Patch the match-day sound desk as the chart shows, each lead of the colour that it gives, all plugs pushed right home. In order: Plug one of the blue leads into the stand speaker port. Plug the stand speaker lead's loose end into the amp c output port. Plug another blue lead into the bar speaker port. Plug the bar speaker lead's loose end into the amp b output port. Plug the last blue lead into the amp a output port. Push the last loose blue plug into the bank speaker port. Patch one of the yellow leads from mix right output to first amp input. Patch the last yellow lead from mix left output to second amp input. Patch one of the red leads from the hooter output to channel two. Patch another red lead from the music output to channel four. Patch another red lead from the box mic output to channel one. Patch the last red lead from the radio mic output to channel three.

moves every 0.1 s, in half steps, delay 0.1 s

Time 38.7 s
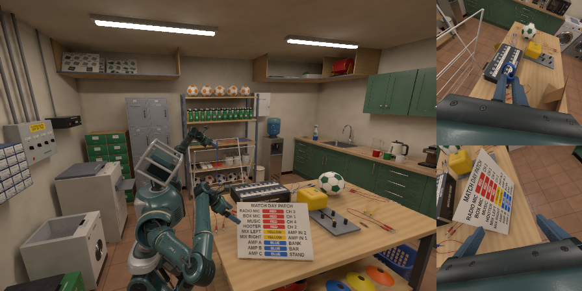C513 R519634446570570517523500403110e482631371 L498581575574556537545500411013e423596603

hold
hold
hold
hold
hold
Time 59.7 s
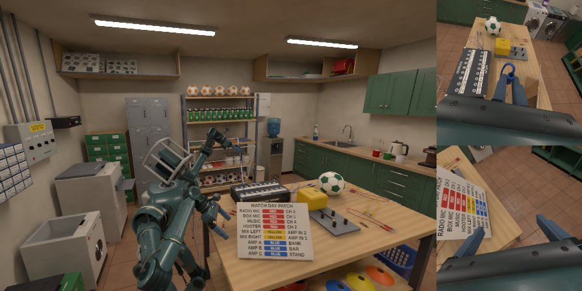C513 R510634422571570491487500401110e448631365 L535581550582556509511500401013e476596603

hold
hold
hold
hold
hold
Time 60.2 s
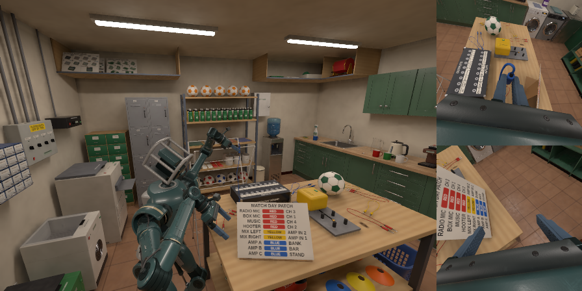C513 R510634422571570491487500401110e448631365 L535581550582556509511500401013e476596603

hold
hold
hold
hold
hold
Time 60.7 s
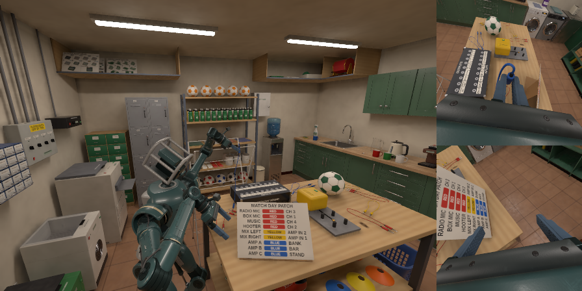C513 R510634422571570491487500401110e448631365 L535581550582556509511500401013e476596603

hold
hold
hold
hold
hold
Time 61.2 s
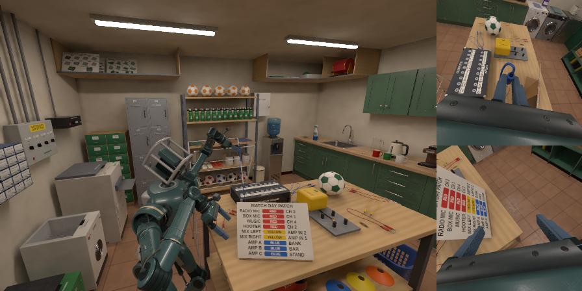C513 R510634422571570491487500401110e448631365 L535581550582556509511500401013e476596603

hold
hold
hold
hold
hold
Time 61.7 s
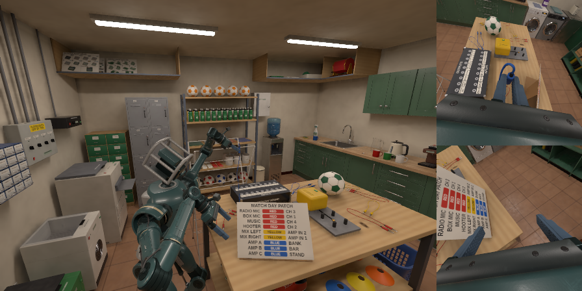C513 R510634422571570491487500401110e448631365 L535581550582556509511500401013e476596603

hold
hold
hold
hold
hold
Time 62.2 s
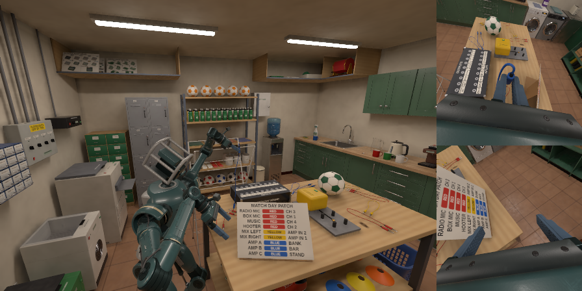C513 R510634422571570491487500401110e448631365 L535581550582556509511500401013e476596603

hold
hold
hold
hold
hold
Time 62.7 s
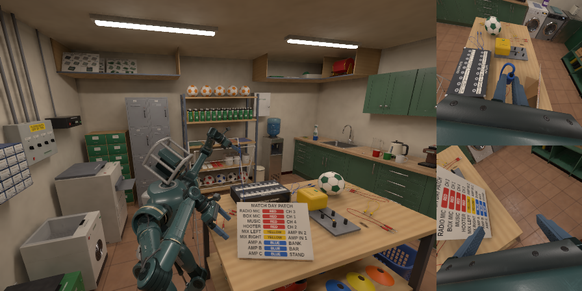C513 R510634422571570491487500401110e448631365 L535581550582556509511500401013e476596603

hold
hold
hold
hold
hold
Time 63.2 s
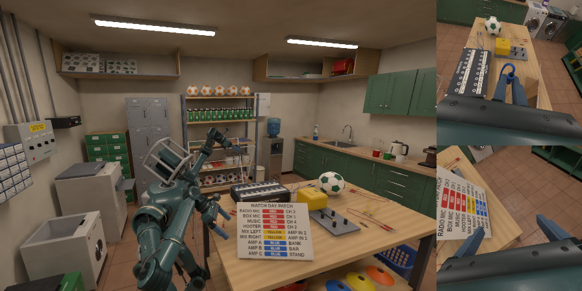C513 R510634422571570491487500401110e448631365 L535581550582556509511500401013e476596603

hold
hold
hold
hold
hold
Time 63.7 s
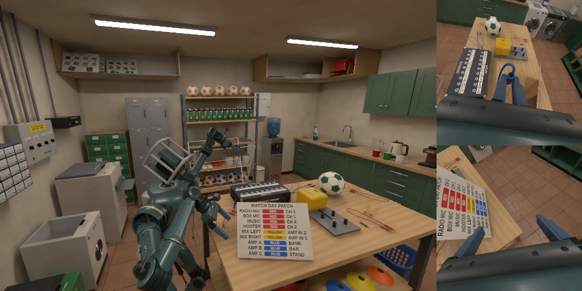C513 R510634422571570491487500401110e448631365 L535581550582556509511500401013e476596603

hold
hold
hold
hold
hold
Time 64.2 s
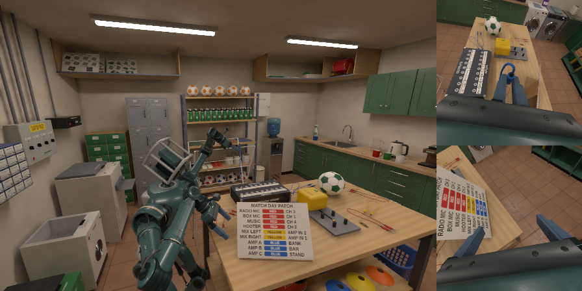C513 R510634422571570491487500401110e448631365 L535581550582556509511500401013e476596603

hold
hold
hold
hold
hold
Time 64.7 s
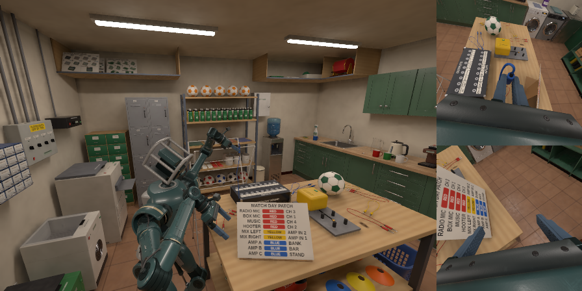C513 R510634422571570491487500401110e448631365 L535581550582556509511500401013e476596603

hold
hold
hold
hold
hold
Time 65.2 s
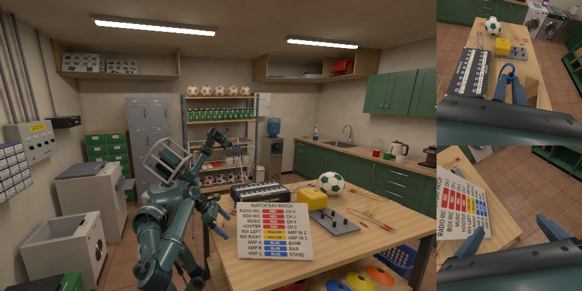C513 R510634422571570491487500401110e448631365 L535581550582556509511500401013e476596603

hold
hold
hold
hold
hold
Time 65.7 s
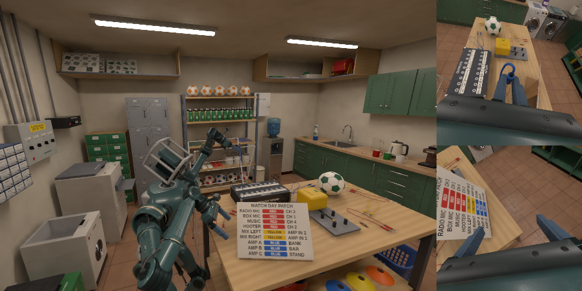C513 R510634422571570491487500401110e448631365 L535581550582556509511500401013e476596603

hold
hold
hold
hold
hold
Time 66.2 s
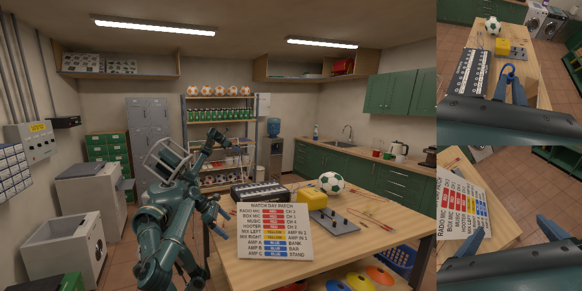C513 R510634422571570491487500401110e448631365 L535581550582556509511500401013e476596603

hold
hold
hold
hold
hold
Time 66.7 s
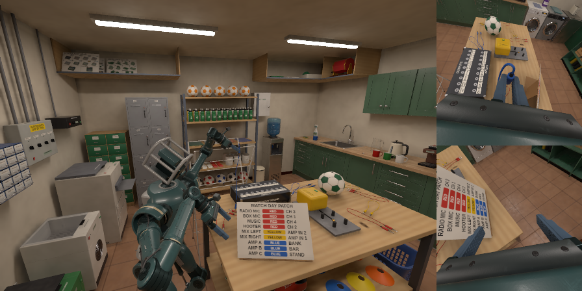C513 R510634422571570491487500401110e448631365 L535581550582556509511500401013e476596603

hold
hold
hold
hold
hold
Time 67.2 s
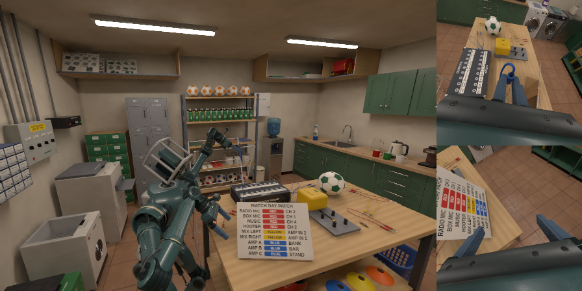C513 R510634422571570491487500401110e448631365 L535581550582556509511500401013e476596603

hold
hold
hold
hold
hold
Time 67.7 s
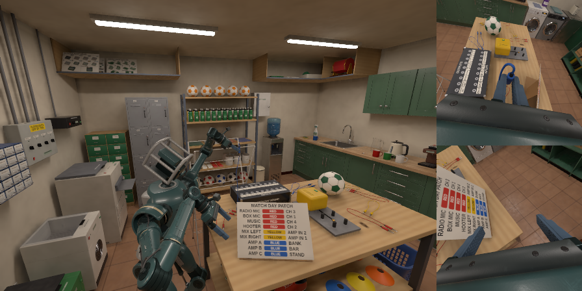C513 R510634422571570491487500401110e448631365 L535581550582556509511500401013e476596603

hold
hold
hold
hold
hold
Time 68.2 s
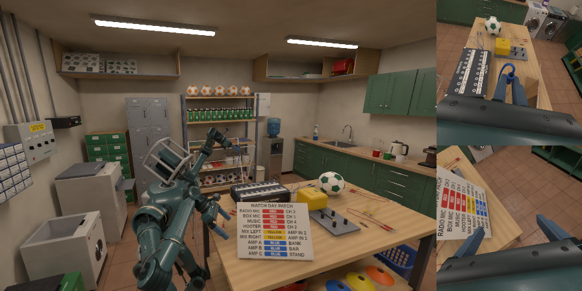C513 R510634422571570491487500401110e448631365 L535581550582556509511500401013e476596603

hold
hold
hold
hold
hold
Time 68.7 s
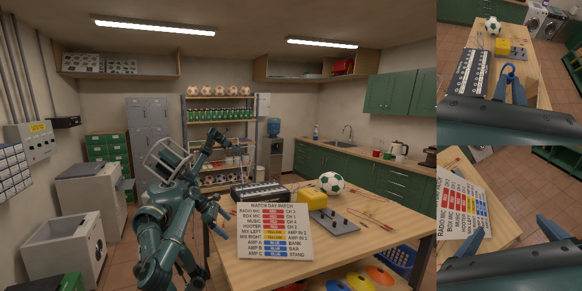C513 R510634422571570491487500401110e448631365 L535581550582556509511500401013e476596603

hold
hold
hold
hold
hold
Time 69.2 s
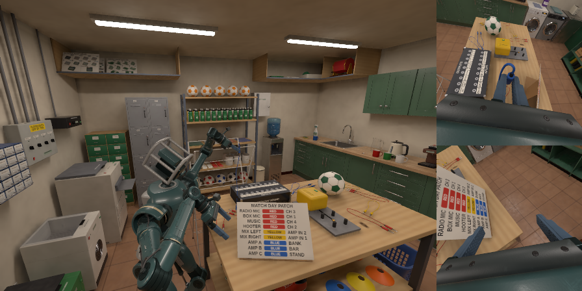C513 R510634422571570491487500401110e448631365 L535581550582556509511500401013e476596603

hold
hold
hold
L506500501
L515500501
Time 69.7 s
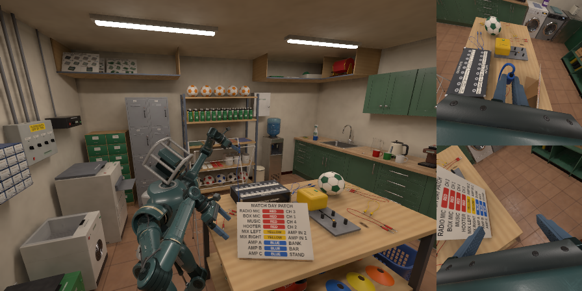C513 R510634422571570491487500401110e448631365 L535581550582556509511500401013e476596603

L527502502
L540502503501500498500
L552502504
L561502504501502498500
L565502505499502496500
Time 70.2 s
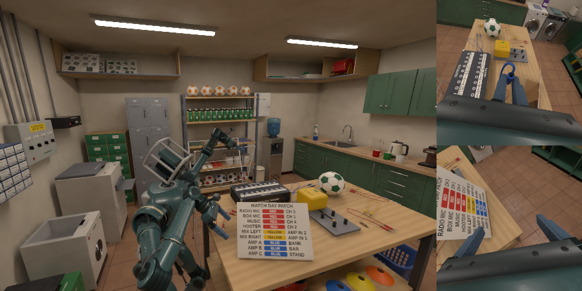C513 R510634422571570491487500401110e448631365 L546581551583556509510500401013e480597602

L567502505499502496500
L567502505
L567502505501502496500
L565502505e515496486
L565502505
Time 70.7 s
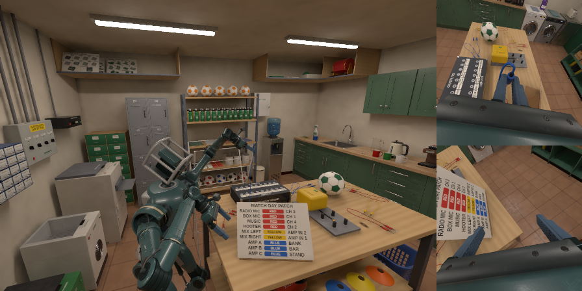C513 R510634422571570491487500401110e448631365 L564582552584553507508500400013e485597598

L565500505501500496500
L564502503501502496500
L565502505
L565502505501502498500
L563502504
